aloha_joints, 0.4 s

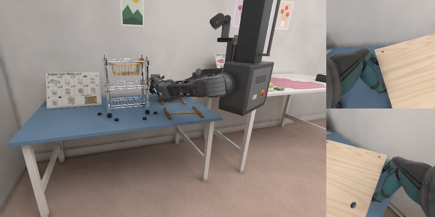R joints 87 48 -97 60 108 -39 15, 735 -339 82, 3 41 -91, 100 -5 1, 54, tips 14 -1 124, 15 94 126, 6 43 74, -10 40 66. L joints 76 8 -70 43 66 -48 40, 773 6 80, 0 -43 -90, -100 2 -1, 50, tips 9 -3 124, 11 -93 125, 6 -44 68, -10 -41 61. Torso joints 66. Base. Camera -452 1067 529, 68 -64 -34, -68 -73 2
[1.322, 0.147, -1.214, 0.757, 1.149, -0.834, 0.691, 0.52, 0.009, -0.003, 0.124, 0.011, -0.093, 0.125, 0.006, -0.044, 0.068, -0.010, -0.041, 0.061, 1.524, 0.841, -1.696, 1.051, 1.891, -0.682, 0.254, 0.57, 0.014, -0.001, 0.124, 0.015, 0.094, 0.126, 0.006, 0.043, 0.074, -0.010, 0.040, 0.066, 0.066, 0.000, 0.000, 0.000]

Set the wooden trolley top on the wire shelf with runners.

[1.330, 0.137, -1.210, 0.758, 1.157, -0.837, 0.686, 0.45, 0.016, -0.007, 0.126, 0.015, -0.086, 0.126, 0.006, -0.044, 0.068, -0.010, -0.041, 0.060, 1.532, 0.830, -1.690, 1.048, 1.895, -0.692, 0.254, 0.58, 0.024, -0.002, 0.124, 0.020, 0.095, 0.125, 0.006, 0.043, 0.074, -0.010, 0.040, 0.066, 0.067, 0.000, 0.000, 0.000]
